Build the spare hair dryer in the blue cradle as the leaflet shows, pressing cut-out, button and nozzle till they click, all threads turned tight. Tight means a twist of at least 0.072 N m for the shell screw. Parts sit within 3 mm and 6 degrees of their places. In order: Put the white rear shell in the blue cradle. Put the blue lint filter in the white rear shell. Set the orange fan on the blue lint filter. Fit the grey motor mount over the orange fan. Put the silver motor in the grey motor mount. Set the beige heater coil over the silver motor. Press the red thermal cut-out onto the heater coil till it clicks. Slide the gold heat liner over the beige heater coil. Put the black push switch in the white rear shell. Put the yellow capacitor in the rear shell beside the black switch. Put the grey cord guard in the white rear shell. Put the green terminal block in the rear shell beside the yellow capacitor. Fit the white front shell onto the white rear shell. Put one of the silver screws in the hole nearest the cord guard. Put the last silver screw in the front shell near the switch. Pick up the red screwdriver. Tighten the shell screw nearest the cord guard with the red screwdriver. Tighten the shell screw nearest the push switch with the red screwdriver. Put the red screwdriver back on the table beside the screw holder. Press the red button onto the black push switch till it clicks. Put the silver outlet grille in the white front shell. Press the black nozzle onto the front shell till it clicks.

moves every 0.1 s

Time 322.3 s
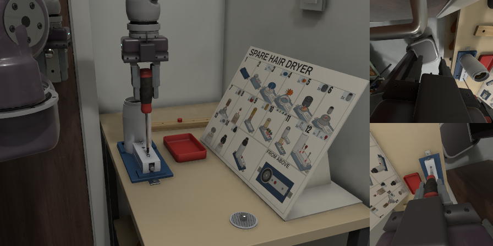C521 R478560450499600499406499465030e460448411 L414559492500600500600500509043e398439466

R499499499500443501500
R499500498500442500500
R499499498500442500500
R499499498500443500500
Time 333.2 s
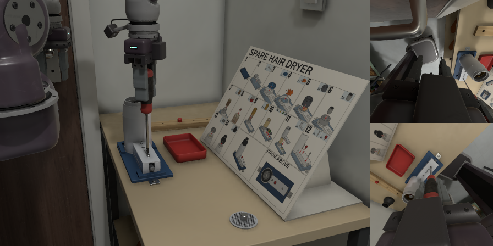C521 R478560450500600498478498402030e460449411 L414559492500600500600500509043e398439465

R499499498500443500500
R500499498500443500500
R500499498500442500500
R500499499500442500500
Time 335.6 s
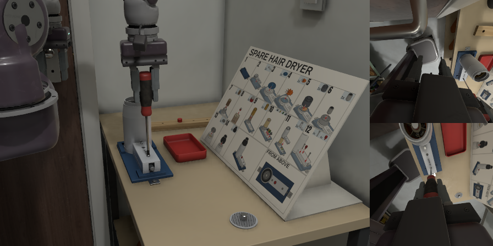C521 R478562449501600500599499512030e459449411 L413559491500600500600500509043e398439465

R500501499500559500500
R500501499500559500500
R500501499500559500500
R500501499500559500500
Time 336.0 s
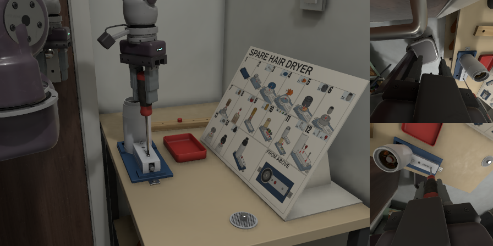C521 R478562449501600499579498439030e459450411 L414559492500600500600500509043e398439465

R500501499500559500500
R499501499500559500500
R499501499500559500500
R500501499500559500500
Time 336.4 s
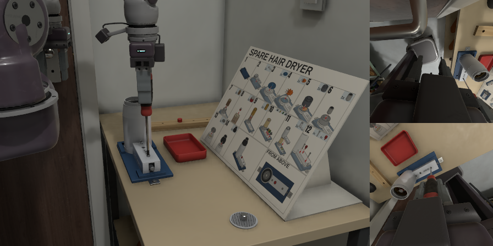C521 R478562450501600498492498400030e460450412 L414559491500600500600500509043e398439465

R500501499500559500500
R500501499500559500500
R500501499500559500500
R500501499500559500500
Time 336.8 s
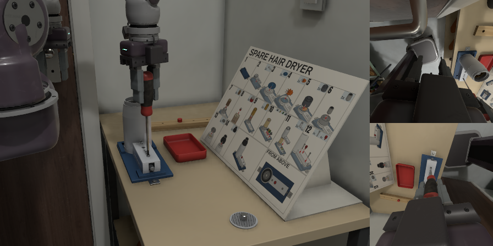C521 R478562450499600498424498435030e460450412 L414559491500600500600500509043e398439465

R500501499500560500500
R500501499500556500500
R500501499501534500500
R500501499501512500500
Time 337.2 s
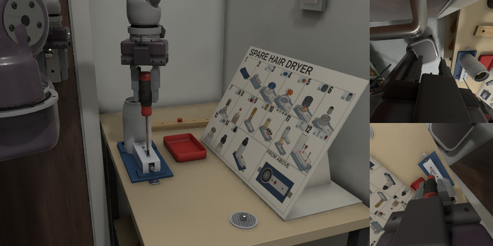C521 R478562450499600499401499513030e460450411 L414559491500600500600500509043e398439465

hold
R500501499500501500500
hold
hold
R499498499500498500500
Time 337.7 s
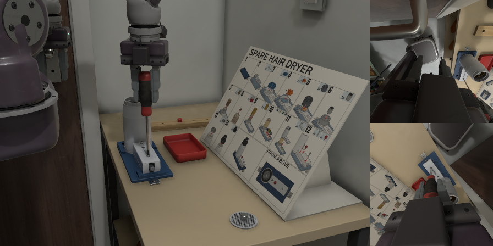C521 R478562450499600499401499515030e460450411 L414559491500600500600500509043e398439465

R499494499500493499500
R499494499500475500500
R499497499500457500500
R499499499500449500500
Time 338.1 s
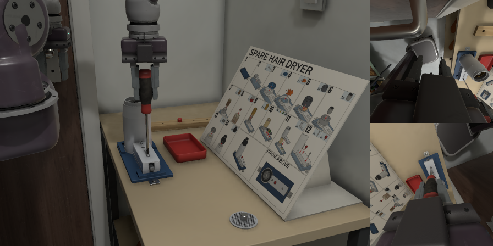C521 R478560450500600499402499478030e460449411 L414559492500600500600500509043e398439465

R499499499500446500500
R499499499500446501500
R499499498500447501500
R500500498500447500500
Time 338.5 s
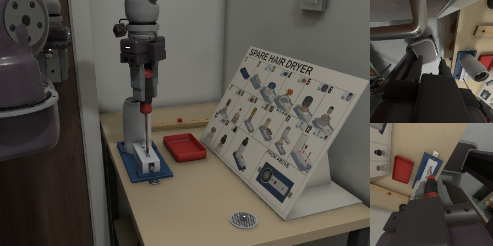C521 R478560450500600498441498419030e459449411 L414559492500600500600500509043e398439465

R500500498500446500500
R500499498500446500500
R500499498500447500500
R500499498500447500500
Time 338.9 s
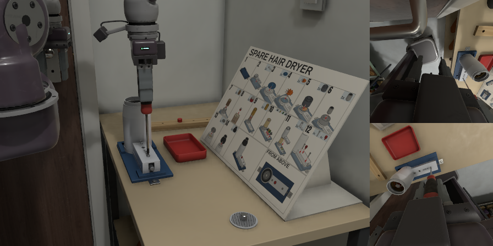C521 R478560449501600499528499404030e459449410 L414559492500600500600500509043e398439465

R500499499500446500500
R500500499500446500500
R500500498500446500500
R500499498500447500500
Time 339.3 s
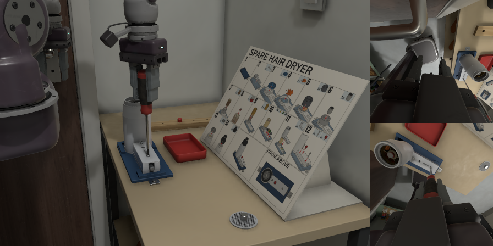C521 R478561449501600500590499456030e459449410 L414559492500600500600500509043e398439465

R501499499500451500500
R501502499500469500500
R500505499500493500500
R499504499500521500500
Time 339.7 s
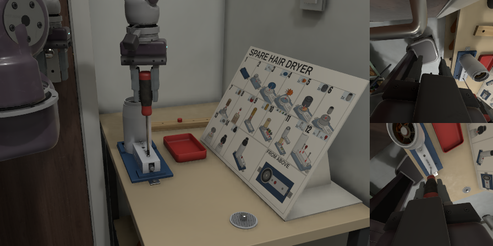C521 R478562449500600500600500500030e460450411 L414559492500600500600500509043e398439465

R499502499499544499500
R499502499500554500500
R499502498500556500500
R499502498500556500500
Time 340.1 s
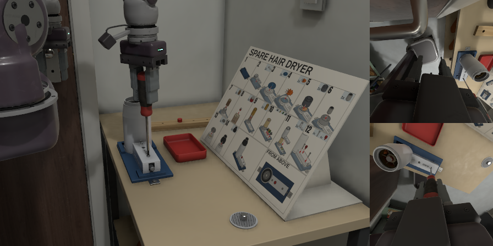C521 R478562449501600499580499441030e459450411 L413559491500600500600500509043e398439466

R499502499500556500500
R499502499500556500500
R499502499500555500500
R500503499500556501500
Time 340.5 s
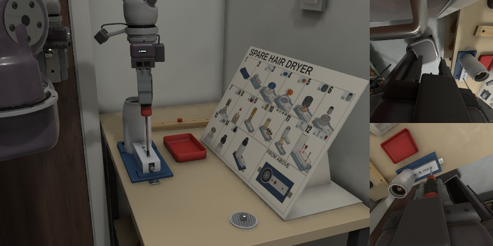C521 R478562450501600499499499400030e459450411 L413559491500600500600500509043e398439465

R500503499500555501500
R499503499500547500500
R499503499500539500500
R499503499500536500500
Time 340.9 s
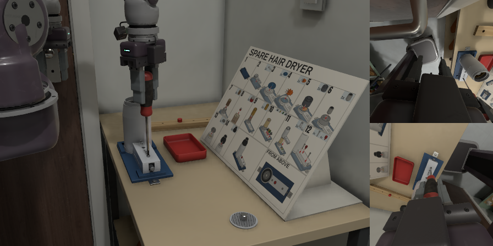C521 R478562450500600498434499425030e460450412 L413559491500600500600500509043e398439466

R500503499500533500500
R500503499501520500500
hold
R500503499500502500500
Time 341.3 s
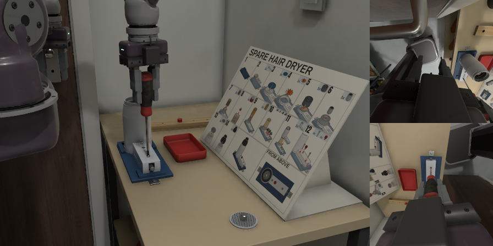C521 R478562450500600499414499448030e460450411 L413559491500600500600500509043e398439465

hold
hold
R500503499500509500500
R500503499500517501500
